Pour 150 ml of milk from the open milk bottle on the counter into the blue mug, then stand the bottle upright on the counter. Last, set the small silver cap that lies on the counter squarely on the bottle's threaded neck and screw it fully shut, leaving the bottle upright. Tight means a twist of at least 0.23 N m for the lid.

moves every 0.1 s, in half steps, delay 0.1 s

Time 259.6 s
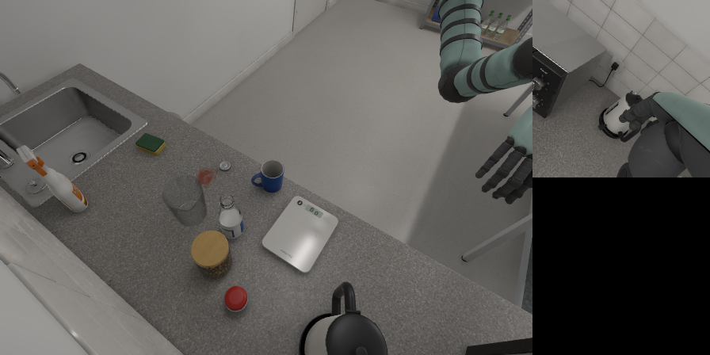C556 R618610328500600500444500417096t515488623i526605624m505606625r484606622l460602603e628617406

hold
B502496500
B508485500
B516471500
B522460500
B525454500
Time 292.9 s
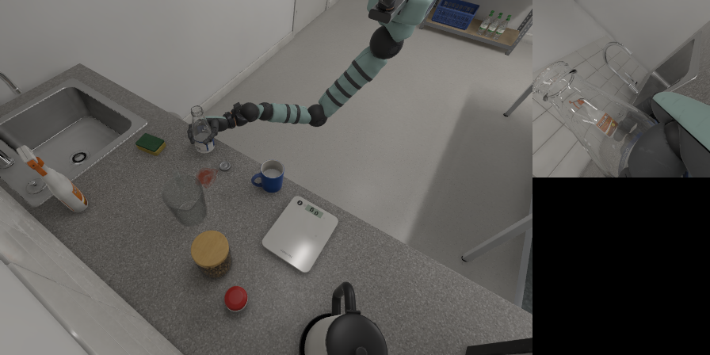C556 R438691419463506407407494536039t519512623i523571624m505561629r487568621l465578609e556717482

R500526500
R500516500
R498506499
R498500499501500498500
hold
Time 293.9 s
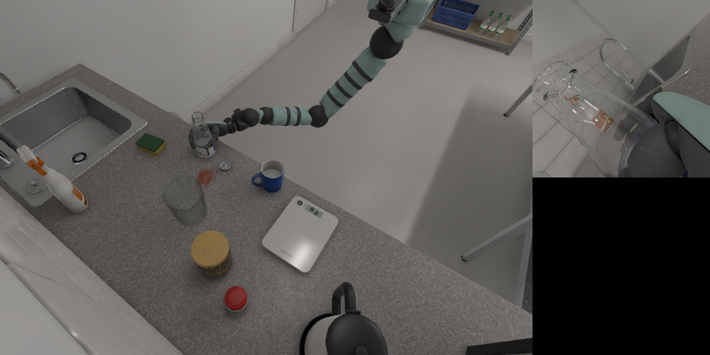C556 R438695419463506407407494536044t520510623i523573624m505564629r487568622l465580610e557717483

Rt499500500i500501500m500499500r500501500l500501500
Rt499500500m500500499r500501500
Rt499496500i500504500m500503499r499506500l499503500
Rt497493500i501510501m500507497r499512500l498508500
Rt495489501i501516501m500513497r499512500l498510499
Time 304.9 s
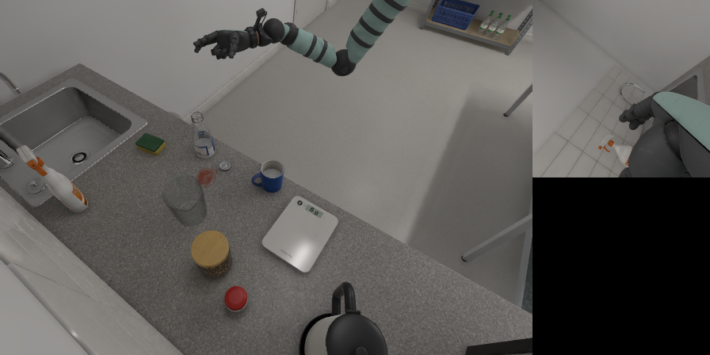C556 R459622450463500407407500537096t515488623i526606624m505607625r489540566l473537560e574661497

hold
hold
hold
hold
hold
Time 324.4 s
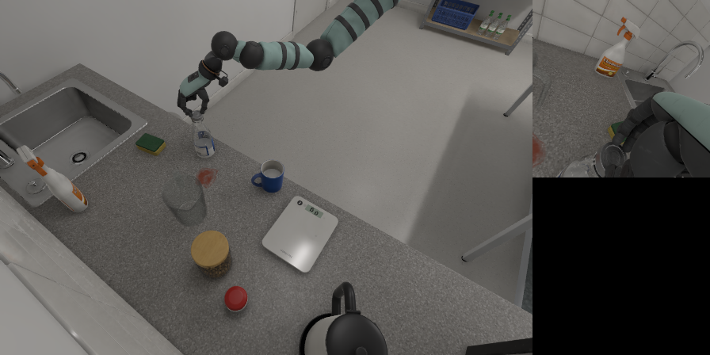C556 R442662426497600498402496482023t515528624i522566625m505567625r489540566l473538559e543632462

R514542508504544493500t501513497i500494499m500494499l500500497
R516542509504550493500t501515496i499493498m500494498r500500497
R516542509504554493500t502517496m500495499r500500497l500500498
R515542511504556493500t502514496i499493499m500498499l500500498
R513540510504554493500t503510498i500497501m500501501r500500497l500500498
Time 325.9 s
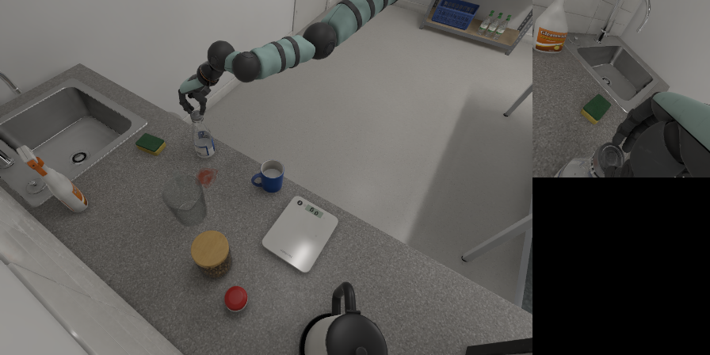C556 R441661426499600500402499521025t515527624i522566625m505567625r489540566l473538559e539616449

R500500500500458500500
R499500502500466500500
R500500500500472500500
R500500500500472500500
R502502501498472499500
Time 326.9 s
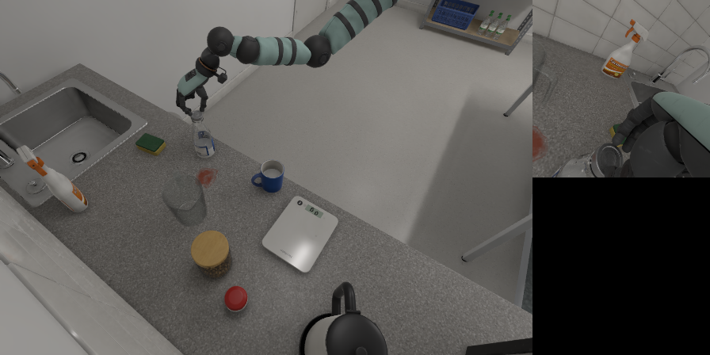C556 R441660426499600501407500464025t515527624i522566625m505567625r489540566l473538559e540631467

R502500501498478499500
R501500498497478501500
R498502499498478499500
R499502497498476499500
R498500499498476499500
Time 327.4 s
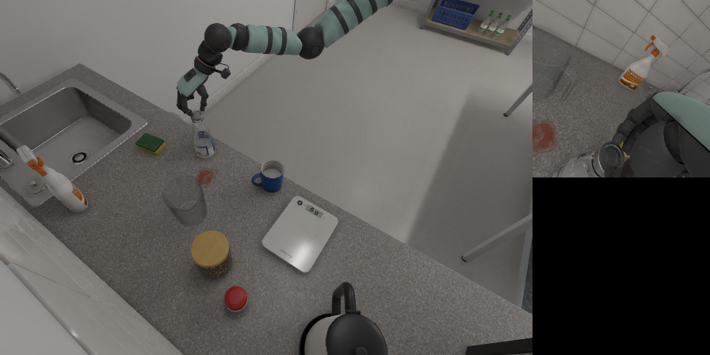C556 R442660426499600501417500445025t515527624i522566625m505567625r489540566l473538559e534627475

R500502500498478499500
R498500499498472499500
R500500500498462499500
R499498502500458500500
R500500500500456500500
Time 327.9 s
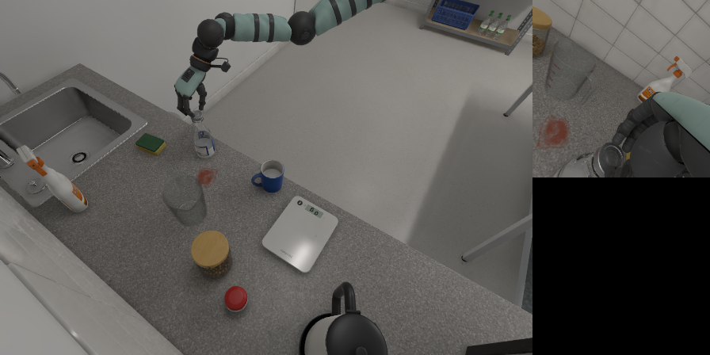C556 R442661426499600501441500419025t515527624i522566625m505567625r489540566l473538559e526616480

R501500498498458499500
R500500500498476499500
R499502502
R502508501
R500508500
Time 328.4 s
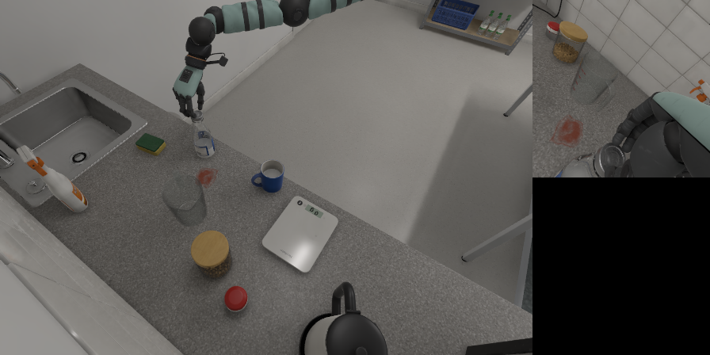C556 R442661426499600500454499411025t515527624i522566625m505567625r489540566l473538559e521606481

R504516500
R508522502
R512530507
R516538509504504498500i500502501
R517540507505522496500
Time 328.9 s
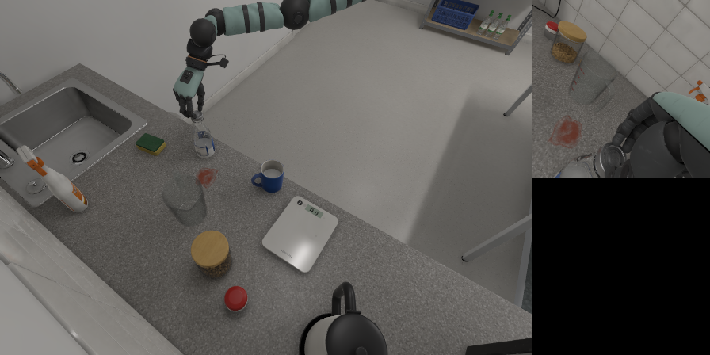C556 R442662426498600499453498412024t514527624i522565624m505566625r489540566l473538559e522609482

R517542507503540495500t501501500
R516544509503550495500i500503502m500501501
R516542509505554496500
R517542507505550496500i500503502
R516542509503542495500t501501500
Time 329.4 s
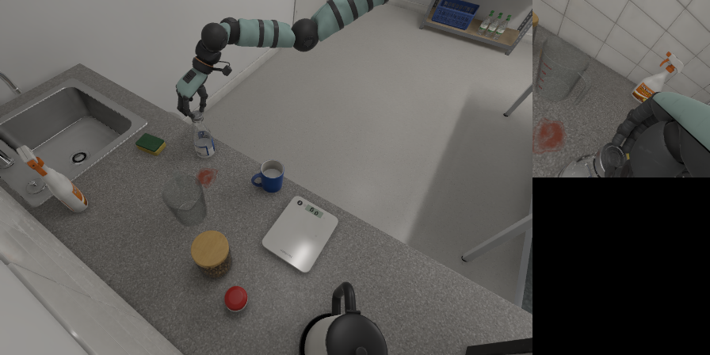C556 R442662426497600498418497443023t515527624i522565625m505566625r489540566l473538559e534628477

R516542509503534495500i500504501
R516542509505532496500i500505501m500502501
R516542509506530494500
R516542509504528493500i500505502
R514542508503528495500t501501501m500502502
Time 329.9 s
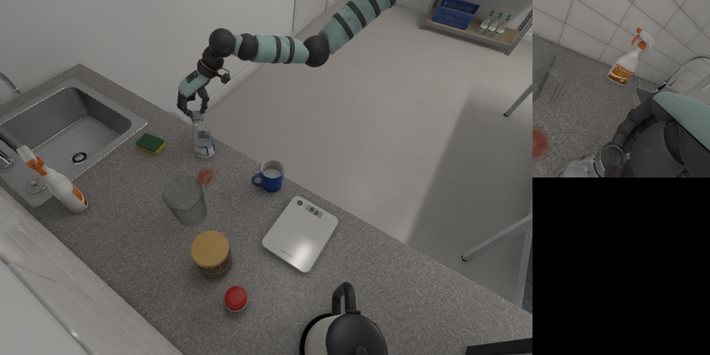C556 R442662426497600498406497466024t515527624i522566625m505566625r489540566l473538559e542634469

R515542506503530495500
R515542506504534493500
R515544506504540493500i500505501
R515544506504544493500t499500500
R514544508504550493500
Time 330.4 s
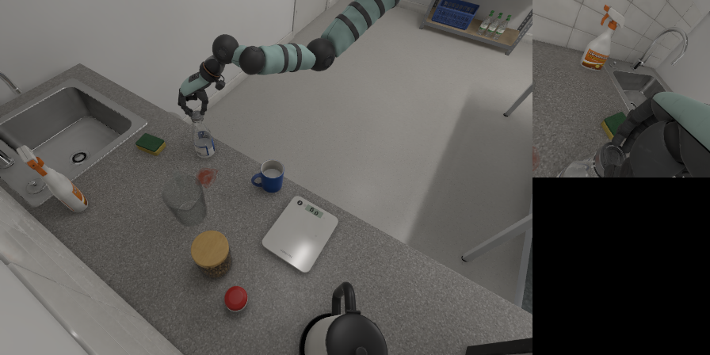C556 R442662426497600498400497499023t516528625i522566625m505566625r489540566l473538559e542627456

R516544509504556493500
R516544509502556492500i501506502
R516544509501550494500
R517544510501532494500i501507502m500503502
Ri501508501
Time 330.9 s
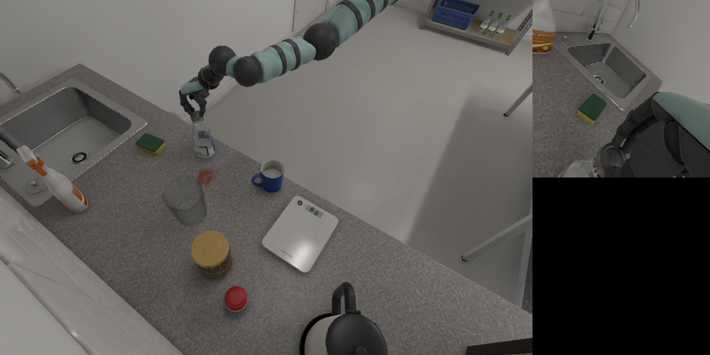C556 R441662426497600499409497542023t515527625i522565625m505566625r489540566l473538559e538610445

hold
Rt500501499i501508501
R516540509t500499500i501509502m500504503
R508522507t500497500i501511502m500506503
R500500504i501512502m500507503
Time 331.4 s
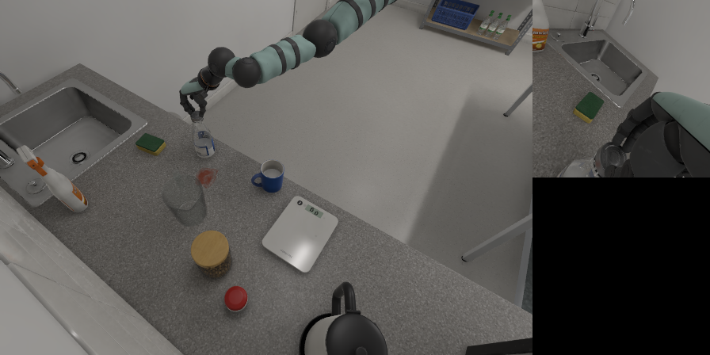C556 R442662426498600500409498542025t515527624i522567625m505567625r489540566l473538559e537608444

R496494502m500507502
R498494499t500501500i500497500m500501501
R500496500500484500500t500506499i499491498m500494498r500500499
R500498500500464500500t501514497i499487497m500489496r500500497l500500498
R502502501500454500500t500501500i500496499m500497499r500499500l500500501
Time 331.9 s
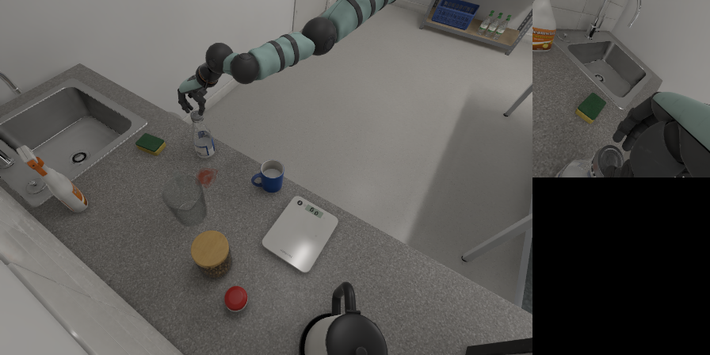C556 R441661426500600500405500530020t515531623i522567625m505566625r489540565l473538559e538612447

R500500500500454500500t500505499i500495500m500496499r500500499l500500499
R500502500500458500500t499493502i500501501m500502501r500500502l500500501
R499502502500466500500
R502502501498472499500m500503501
R500500500498474499500t500498500
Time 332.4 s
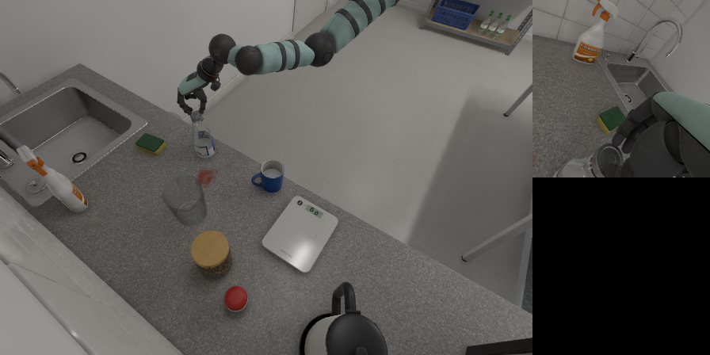C556 R441661426500600500400500494023t515528625i522566625m505566625r489540566l473538559e540625456

R500500500500472500500
R500500500499472502500
R500500500497472501500
R500500500498474499500
R500500500500476500500
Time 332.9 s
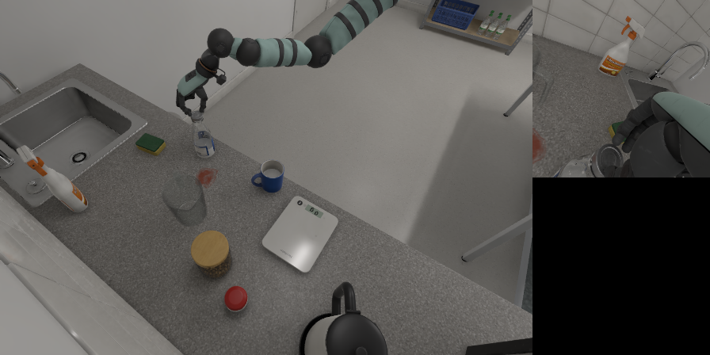C556 R441660426499600501405500468024t515527624i522566625m505566625r489540566l473538559e540631466

R503502499498478499500
R502502501498478499500
R500500500498476499500
R499502497498476499500
R498502499498476499500
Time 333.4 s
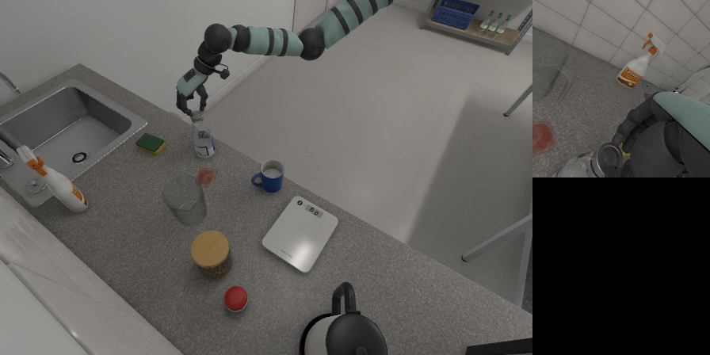C556 R441661426499600501415500447024t515527624i522566625m505566625r489540566l473538559e535628474

R499500497498476499500
R500498500498476499500
R500500500498470499500
R497500501498460499500
R498500499498456499500
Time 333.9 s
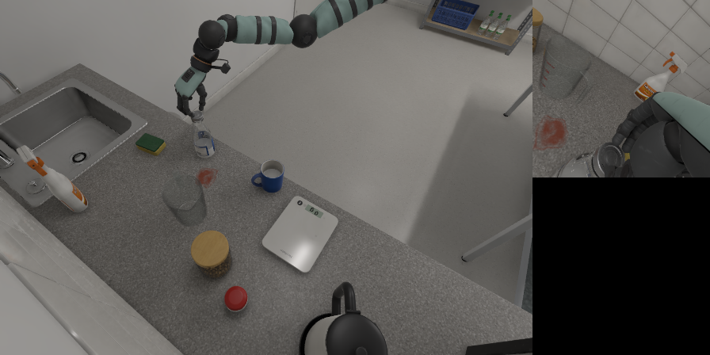C556 R441661426499600501433500425024t515527624i522566625m505566625r489540566l473538559e527618479

R500500500500456500500
R502500501500464500500
R500500500
R500504500
R503508499
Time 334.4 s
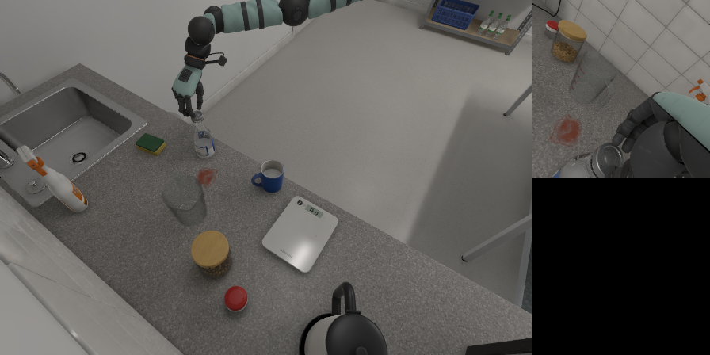C556 R442661426499600500453500411024t515527624i522566625m505566625r489540566l473538559e521605481

R502510501500500500500
R505518503
R509524505
R512532507
R514538508502508497500i500502501
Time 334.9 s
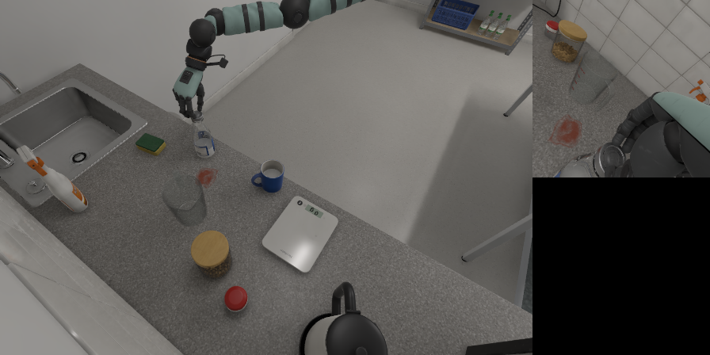C556 R441662426498600499454498411023t515527624i522565625m505565625r489540566l473538559e522608482

R516540509503528495500
R516542509505544496500i500503501
R516542509505552496500m500502501
R516542509505554496500
R516542509503548495500t501500500i500503501
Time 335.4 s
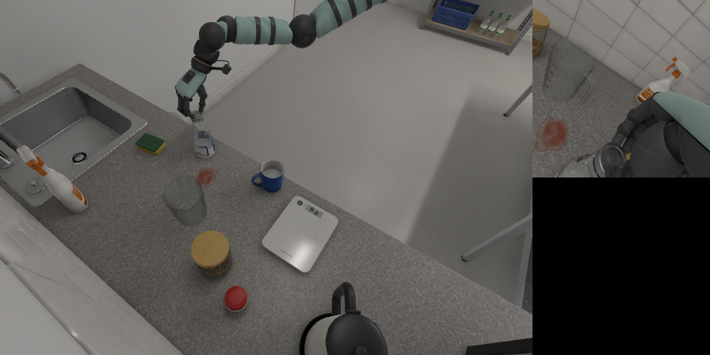C556 R441662426497600498424497435023t515527624i522565624m505566625r489540566l473538559e532626478

R516542509503538495500t501501500i500504501
R514542508505534496500t501505499i500500501m500498500r500500499l500500499
R514540508505532496500t501511498i500497500m500496499r500500497l500500497
R516540509503530495500t502518495i500494499m500493498
R514540508503530495500r500500497l500500498
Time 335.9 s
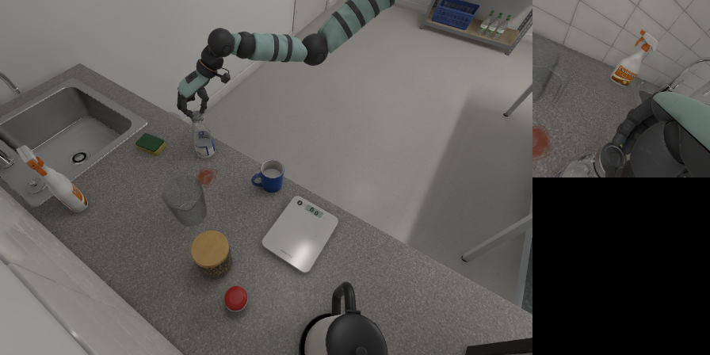C556 R442662426497600498407497463020t514528624i522565624m505561623r489540564l473538557e541634470

R514540508503530495500t502513496i500495499m500498499r500500497l500500498
R512540507503530495500t502507499i500499500m500503501r500500497l500500498
R510540506506536494500t503504500i500500501m500504502r500500497l500500498
R510540506506542494500t503503500i500501501m500504502r500501497l500501498
R512540507503548495500t502503500
